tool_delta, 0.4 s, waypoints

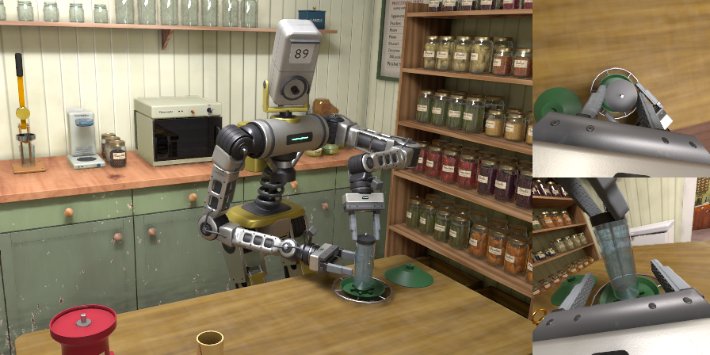R 271 637 1439, 87 0 -49, -49 0 -87, 100. L 293 546 1429, 5 89 -46, -100 0 -10, 53. Base. Camera 717, 1 26 97, 100 -2 0

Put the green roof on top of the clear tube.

R500500529500500500474 L492499516500500500489 B500500500
